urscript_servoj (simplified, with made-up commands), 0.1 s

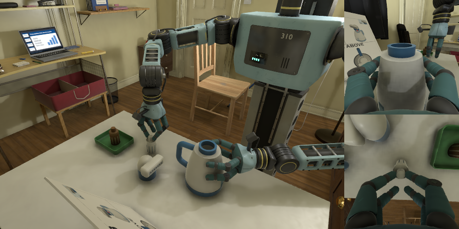R joints 77 45 -87 93 -100 84 -54, 504 -207 75, 0 0 -100, 21 -98 0, 15, tips 18 -17 130, 19 14 130, -19 13 130, -19 -13 130. L joints 6 38 -44 108 -146 -5 -94, 492 27 101, 71 -71 0, -71 -71 0, 69, tips 18 42 131, 19 -43 131, -19 -56 131, -19 56 131. Torso joints 651. Base. Camera 882 264 522, -61 -60 -52, -71 71 1
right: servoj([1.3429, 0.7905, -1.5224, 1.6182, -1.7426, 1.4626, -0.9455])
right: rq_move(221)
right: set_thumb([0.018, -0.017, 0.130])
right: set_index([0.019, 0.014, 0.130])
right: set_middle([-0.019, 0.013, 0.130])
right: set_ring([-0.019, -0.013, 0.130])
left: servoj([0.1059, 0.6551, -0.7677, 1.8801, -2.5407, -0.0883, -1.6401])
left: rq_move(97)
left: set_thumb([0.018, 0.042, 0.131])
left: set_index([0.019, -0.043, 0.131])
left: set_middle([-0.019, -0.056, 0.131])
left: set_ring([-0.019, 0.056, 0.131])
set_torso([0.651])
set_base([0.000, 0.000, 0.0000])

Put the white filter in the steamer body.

right: servoj([1.3428, 0.7895, -1.5224, 1.6153, -1.7422, 1.4623, -0.9473])
right: rq_move(255)
right: set_thumb([0.018, -0.018, 0.131])
right: set_index([0.019, 0.015, 0.131])
right: set_middle([-0.019, 0.014, 0.131])
right: set_ring([-0.019, -0.014, 0.131])
left: servoj([0.1120, 0.6485, -0.7684, 1.8729, -2.5410, -0.0849, -1.6405])
left: rq_move(131)
left: set_thumb([0.019, 0.015, 0.128])
left: set_index([0.017, -0.002, 0.122])
left: set_middle([-0.021, -0.017, 0.130])
left: set_ring([-0.021, 0.020, 0.131])
set_base([0.000, 0.000, 0.0001])
